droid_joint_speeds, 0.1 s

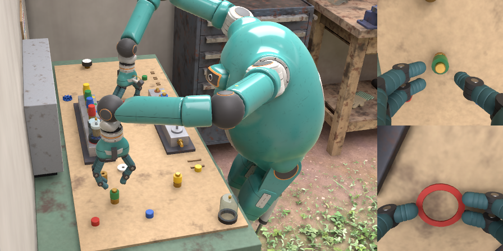R joints 116 55 -114 103 104 -56 17, 470 -159 10, 0 0 -100, 69 72 0, 47, tips 0 -33 131, 12 31 131, -12 31 131. L joints 92 85 -81 87 -79 81 -149, 504 426 87, 0 0 -100, -99 -17 0, 34, tips 0 26 145, 12 -25 147, -12 -25 147. Torso joints 457. Base. Camera 444 1580 973, -11 -85 -52, -99 10 5

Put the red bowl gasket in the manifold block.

[0.00, 0.00, 0.00, 0.00, 0.00, 0.00, 0.00, 0.64, 0.000, 0.011, -0.017, 0.000, 0.000, 0.000, 0.000, -0.013, -0.008, 0.00, 0.00, 0.00, 0.00, 0.00, 0.00, 0.00, 0.73, 0.000, 0.000, 0.000, 0.000, 0.000, 0.000, 0.000, 0.000, 0.000, 0.000, 0.000, 0.000, 0.00]
